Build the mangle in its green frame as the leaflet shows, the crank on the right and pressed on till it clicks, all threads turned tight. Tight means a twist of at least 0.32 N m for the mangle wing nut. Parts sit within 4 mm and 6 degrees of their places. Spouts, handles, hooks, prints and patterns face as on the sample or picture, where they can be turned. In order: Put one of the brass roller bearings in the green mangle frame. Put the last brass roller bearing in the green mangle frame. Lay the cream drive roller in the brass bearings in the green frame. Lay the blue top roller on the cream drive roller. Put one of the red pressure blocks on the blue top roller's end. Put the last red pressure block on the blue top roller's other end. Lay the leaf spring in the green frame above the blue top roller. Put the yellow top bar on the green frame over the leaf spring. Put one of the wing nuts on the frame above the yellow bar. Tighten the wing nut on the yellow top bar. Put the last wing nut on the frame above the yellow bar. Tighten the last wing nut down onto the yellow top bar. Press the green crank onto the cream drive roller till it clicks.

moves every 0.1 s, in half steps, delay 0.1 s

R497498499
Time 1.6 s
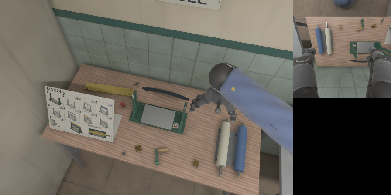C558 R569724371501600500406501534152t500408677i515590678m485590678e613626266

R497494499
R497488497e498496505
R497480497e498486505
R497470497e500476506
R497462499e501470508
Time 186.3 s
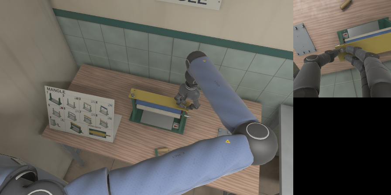C558 R551772409500600500420501560019t500479677i515520678m485520678e571652307

hold
hold
R499494498502524499500t500502499
R501494497502546499500
R501494497500554500500
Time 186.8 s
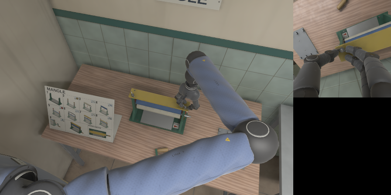C558 R551772409500600499424501565019t500478677i515520678m485520678e571651307

R501494497500552500500
R499494498500536500500
hold
Rt500503499
hold
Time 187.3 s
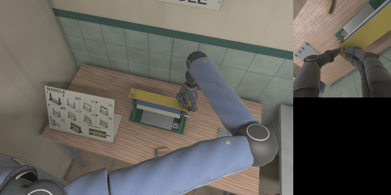C558 R551772408501600499452501588019t500478677i515520678m485520678e571653306

R498492501500502500500
R498492501500490500500
R498490501502482499500
R497490499502504499500
R498492496500534500500i500498499e498478505
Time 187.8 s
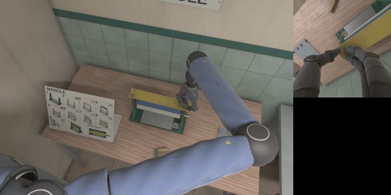C558 R551772408501600500445501583018t500479676i515520678m485520678e571653306

R498494496501550502500e499476503
R498494496500548500500
R498494496500532500500t500503500
R497494499500516500500
hold
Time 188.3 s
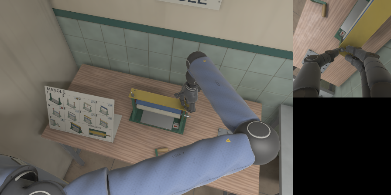C558 R552772408500600500472501596018t500479677i515520678m485520678e571650306

hold
R498492501502490499500i500497499
R496488502502476499500
R496468502500480500500t500502499
R492450501500486500500
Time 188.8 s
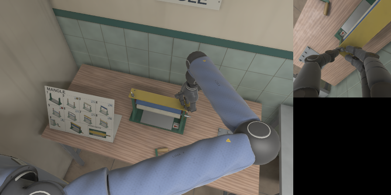C558 R552771408501600500461500592017t500480677i515520678m485520678e571649306

R471458503500466500500e497478508
R449480508500436500500t500498500i500501500e492484523
R435494516500416500500e487484536
R431500517500410500500
R431498516500408500500
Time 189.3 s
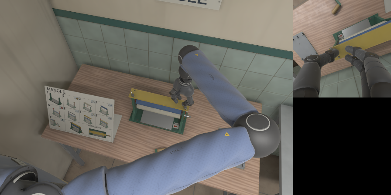C558 R541765411500600500422500562017t500480676i515519678m485520678e569644310

R431496516500408500500
R431498516500408500500e480486547
R429500516500408500500e482484544
R428498514500406500500e481484543
R430500514500406500500e479490543
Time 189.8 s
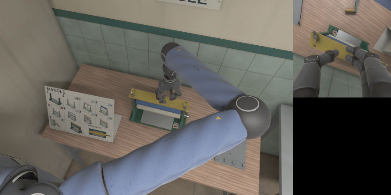C558 R524765415500600500401500483017t500479676i515519678m485520678e565640321

R431498516500406500500e477486544
R431500516500408500500e474486547
R431498516500408500500e472486548
R431498516500406500500e470486549
R431500516500408500500e470484547
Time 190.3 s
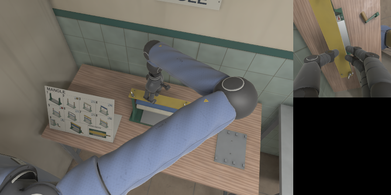C558 R508765419501600500440500420017t500479676i515519678m485520678e558635333

R429498516501408502500e469484545
R429498516501406502500e467486546
R433498515502406499500e465486547
R433500515502410499500e461484548
R436498513500414500500
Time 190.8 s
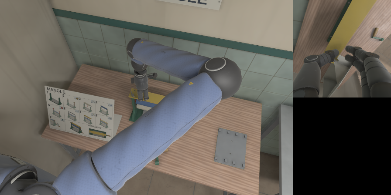C558 R490766424501600500521500402017t500479676i515519678m485520678e549630346

R444498512500426500500
R454498510501440502500
R466498506501456502500
R476498504500468500500
R486496502500484500500
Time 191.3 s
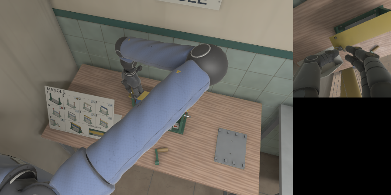C558 R477766427500600500576499435017t500479676i515519678m485520678e541627355

hold
hold
hold
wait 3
R497512497e498510505
R497524497e499516507
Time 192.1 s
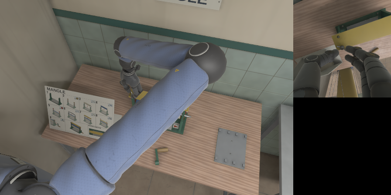C558 R476766427500600500578499438017t500479676i515519678m485520678e540626356

R497528497502498499500e499520507
R497522497502502499500
R495512498500520500500
R494502500501540502500
R494498502500552500500
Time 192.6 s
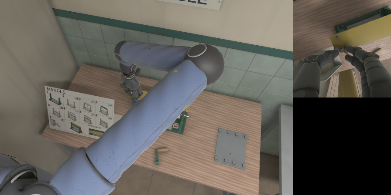C558 R476772427501600500577500437017t500479676i515519678m485520678e539630358

R496498500500554500500
R494498502500552500500i500501501
R496498502500550500500e506516498
R498498501500534500500
R497498499500516500500
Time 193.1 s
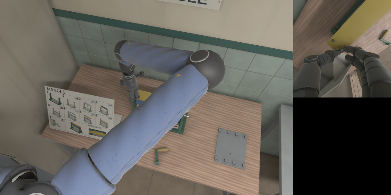C558 R475773428500600500540500408018t500479677i515519678m485520678e541634357

R497498499500508500500
Rt500501500
R497498499500504500500
R499496498500490500500
R498492496500478500500
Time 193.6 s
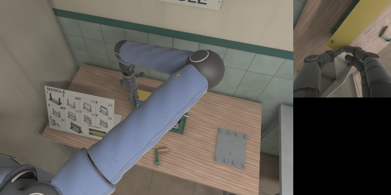C558 R475773428500600500537500407018t500479677i515519678m485520678e541634357

R498474496500482500500i500501500
R497452499t500497500i500505500m500504500
R497424499500502500500t500489500i500513500m500511500e506456482
R498412494500506500500i500511500m500510500e506450478
R509430481500510500500t500493500i500506500e514462471
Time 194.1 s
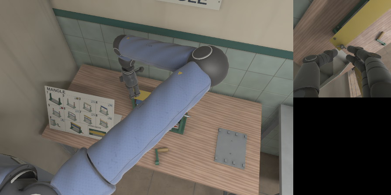C558 R475761428500600500546500411031t500473677i515527679m485525678e541628355

R522468463498510501500
R538512445498510501500
R550544432499510498500
R555558423499510498500
R552558422500510500500
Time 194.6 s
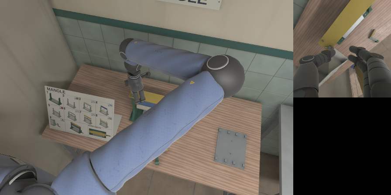C558 R485761415500600500538500408039t500468677i515530678m485530678e549626344

R550558423498510501500e549540435
R550558423500510500500e547556431
R551556425499510498500e552570420
R555558423499512498500e545564421
R556558425500510500500
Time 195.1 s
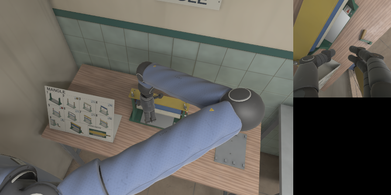C558 R499777395500600500529500404039t500468677i515530678m485530678e562639326

R551558425500510500500e537556416
R551558425500510500500e535568408
R552560427499510498500
R550562432499510498500
R541568442500510500500
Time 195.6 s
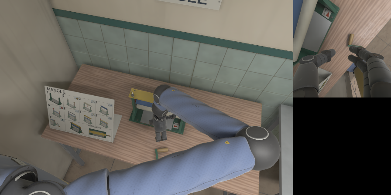C558 R514793376500600499521499402039t500468677i515530678m485530678e572653304

R531572455500510500500
R521574467500510500500e504534479
R512570478500508500500e499540492
R507560486501506497500e499550487
R503546492501506497500e499548487
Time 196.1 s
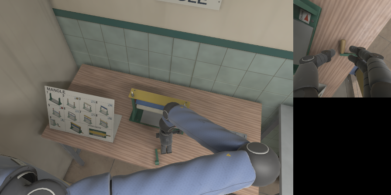C558 R521811367499600498513499401039t500468677i515530678m485530678e574662295

R500530496e500526494
R497514499e499514498
Re500502500
hold
hold
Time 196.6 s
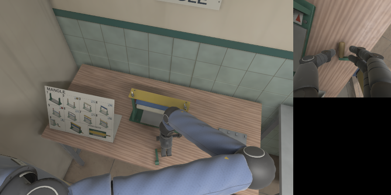C558 R522819366500600499510499401039t500468677i515530678m485530678e573669295

hold
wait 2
R493514499501500502500
R488530498t500501500i500499500
R488542498t500506498i500495499m500496499
R492540501502498499500t500504500i500496500m500497500
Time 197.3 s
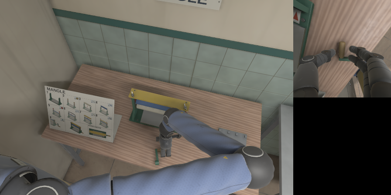C558 R521821366499600499510499401039t500468677i515530678m485530678e573671296

R496536500t500505500i500494500m500495500
R497526499502500499500t500504500i500495500m500496500
R499514498t500505500i500495500m500495500
Rt500505500i500495500m500495500
Rt500504500m500496500
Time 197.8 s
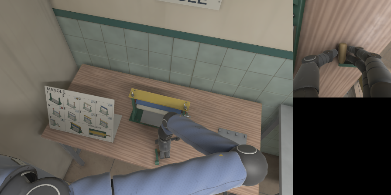C558 R520831366500600500511500401026t500476676i515523678m485524678e572675298

Rt500505500i500495500m500496500
Rt500499500i500495500m500501500
Rt500507497i500494498m500494498
R497498499t500518493i500486495m500486495
R497480499t500529486i500478491m500477491
R497456499t500529486i500478491m500477491
R497432499i500477491
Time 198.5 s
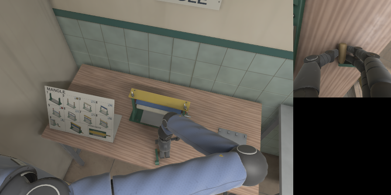C558 R520831366500600500511500401018t500479676i515520678m485521678e572675298

R496416500500502500500m500476490e512456476
R497400499500506500500e509452475
R497388499498506501500e510450468
R498384501498506501500e511452463
R501382502498506501500e508452466
